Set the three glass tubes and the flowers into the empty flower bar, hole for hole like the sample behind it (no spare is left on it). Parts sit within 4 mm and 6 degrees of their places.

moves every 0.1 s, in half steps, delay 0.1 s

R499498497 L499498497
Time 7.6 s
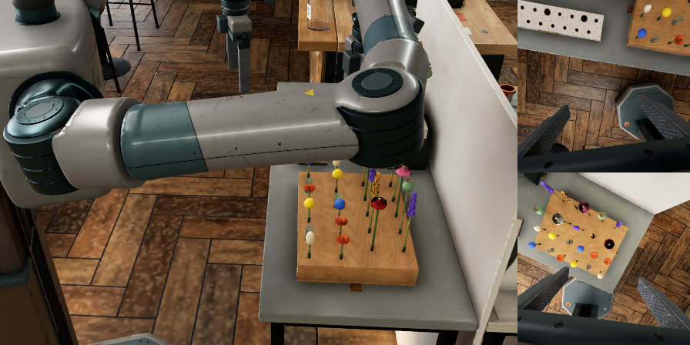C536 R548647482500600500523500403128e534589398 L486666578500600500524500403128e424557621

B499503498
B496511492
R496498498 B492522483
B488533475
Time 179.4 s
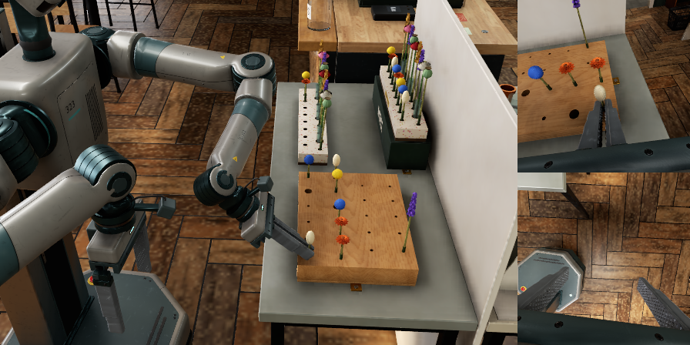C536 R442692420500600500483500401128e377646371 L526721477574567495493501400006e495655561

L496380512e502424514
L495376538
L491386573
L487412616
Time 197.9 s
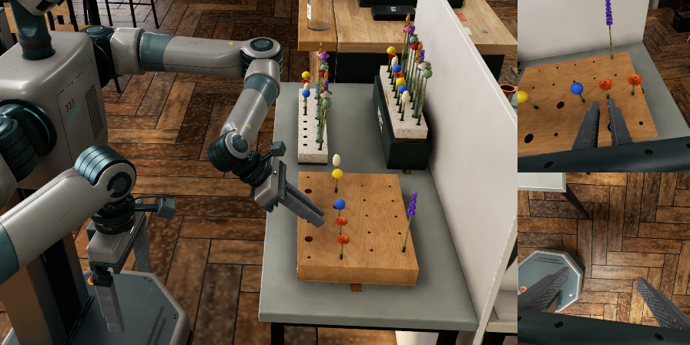C536 R442692420500600500483500401128e377646371 L534712493574567496493501400017e500653579

hold
hold
hold
hold
hold
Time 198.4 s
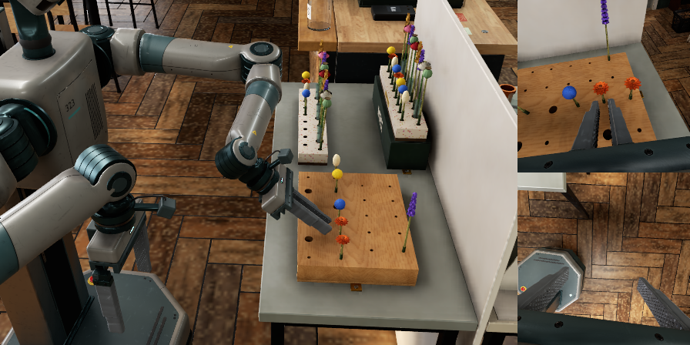C536 R442692420500600500483500401128e376646371 L537715491574567495493501400017e500655578

hold
hold
L498498504
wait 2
L516514503
L532528502
L542538501
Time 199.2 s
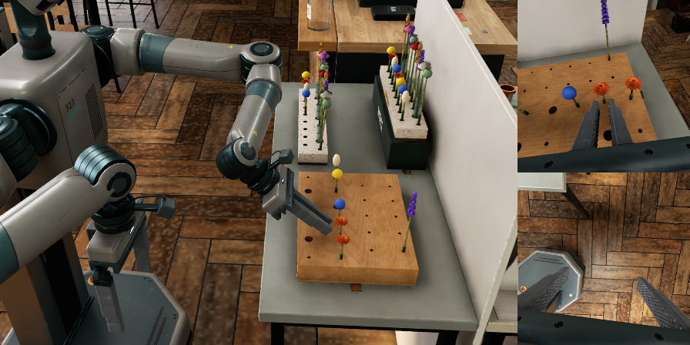C536 R442692420500600500483500401128e376646371 L537715491574567495493501400017e500655578

L540536500
L529524501
L517514502
hold
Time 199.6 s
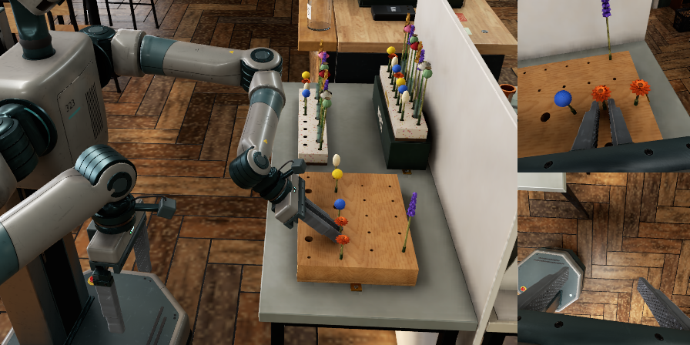C536 R442692420500600500483500401128e376646371 L544721491574567495493501400017e500659578

hold
hold
L499498502500500500491
hold
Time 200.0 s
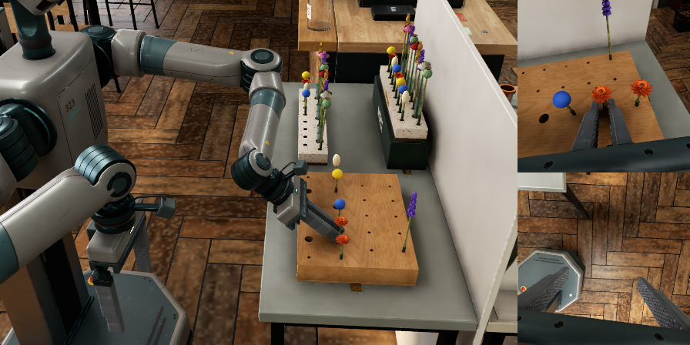C536 R442692420500600500483500401128e376646371 L545722491574567495493501400014e500660578

hold
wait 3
L498472504e501482498
L498440504e503460504
L497394505e504436504
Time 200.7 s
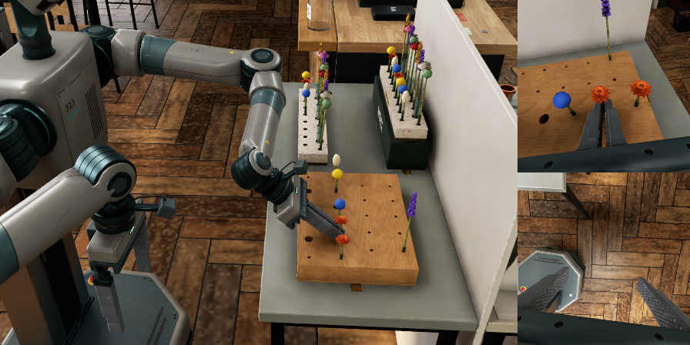C536 R442692420500600500483500401128e376646371 L545720491574567495492501400007e500660578

L495364511e502416510
L488356530e502412528
L476368557e502416555
L464396596
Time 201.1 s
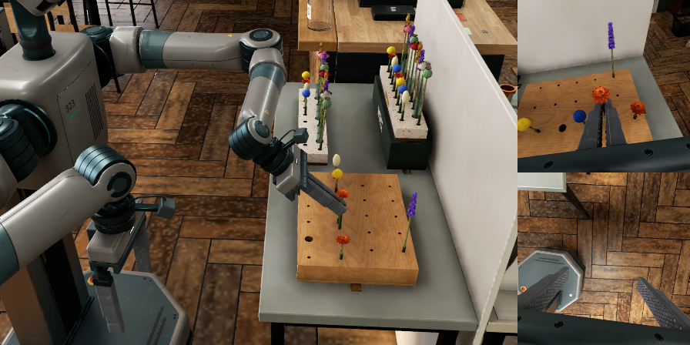C536 R442692420500600500483500401128e377646371 L544701494574567495493501400006e500648581

L454422629
L451452654e497470641
L451474668e490482656
L455492674e481494660
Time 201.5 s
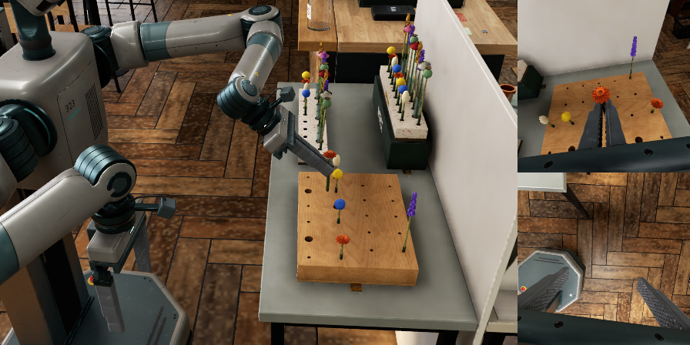C536 R442692420500600500483500401128e377646371 L537688513575566494492500400006e501639598

L460502676e471502668
L468506678e459510674
L473508681e445514676
L480510682e429514681
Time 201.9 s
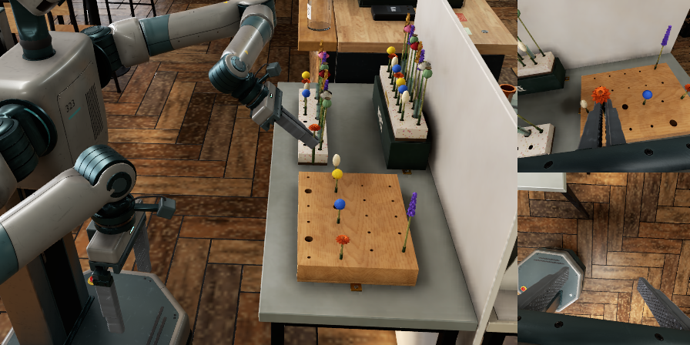C536 R442692420500600500483500401128e376646371 L532688540575566494492500400006e497638624

L486512683e412518684
L493510682e394520684
L498510680e379524674
L501514679e363530669
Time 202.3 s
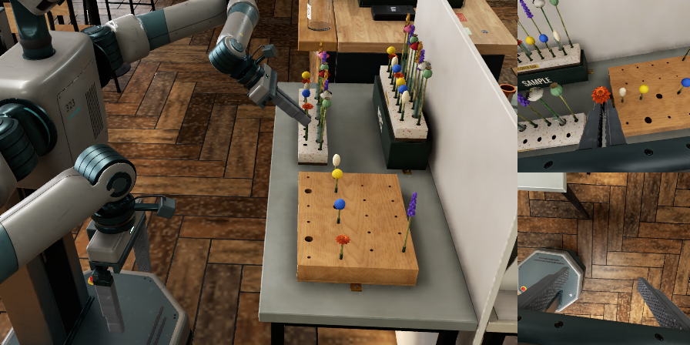C536 R442692420500600500483500401128e376646371 L530690565574567494492500400006e484641654

L506516677e352532655
L508522678e343532639
L511526677e340534622
L515536674e343534601
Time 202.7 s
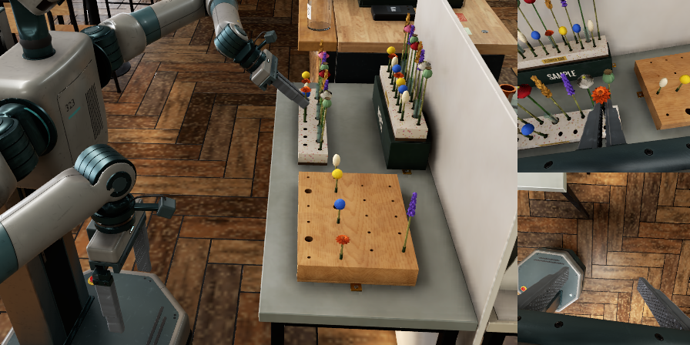C536 R442692420500600500483500401128e376646371 L532693597574567495492500400006e461645680

L514544665
L513558645
L510568616
L506566574
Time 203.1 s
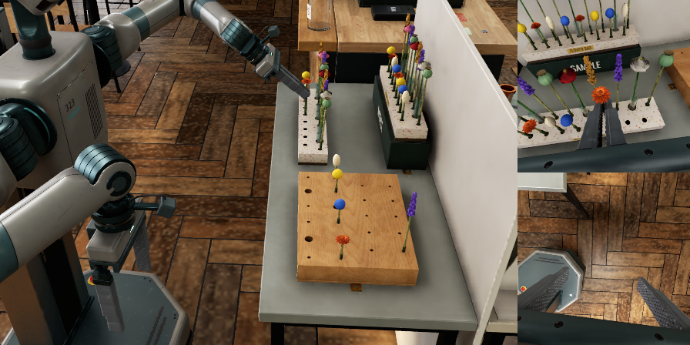C536 R442692420500600500483500401128e376646371 L534699620574567495492500400006e438651695

L503560539
L499542515
hold
hold
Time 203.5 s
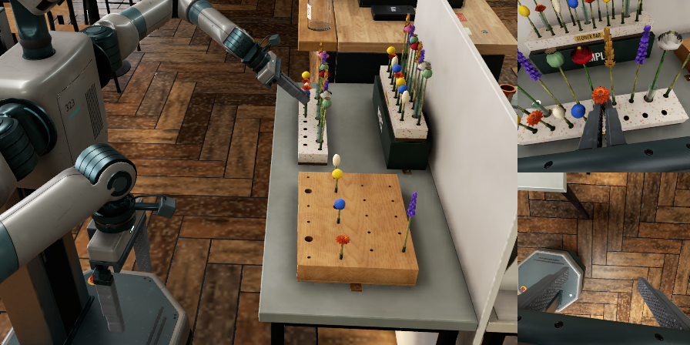C536 R442692420500600500483500401128e376646371 L535710629574567495492500400006e431653697

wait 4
L498498499
L499498497
hold
hold
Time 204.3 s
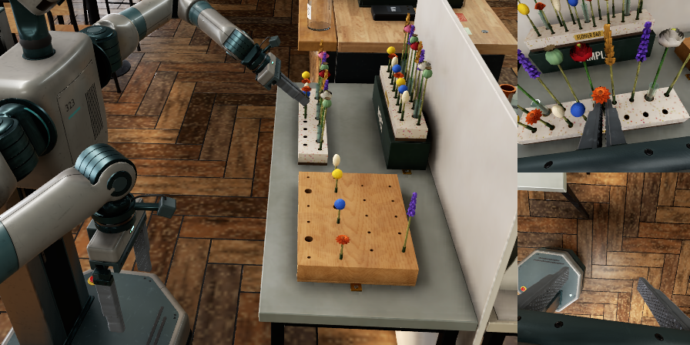C536 R442692420500600500483500401128e377646371 L535710629574567495493501400006e431654697

hold
L498504499498500499500
L496510498
L498524499
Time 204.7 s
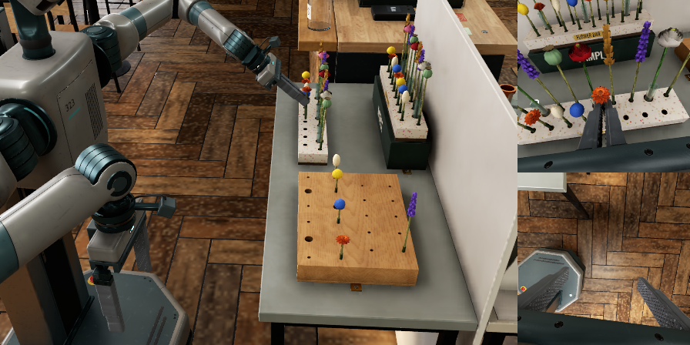C536 R442692420500600500483500401128e376646371 L535711629574567495493500400006e431654697

L497536501
L497544501
L497544501
L498534499
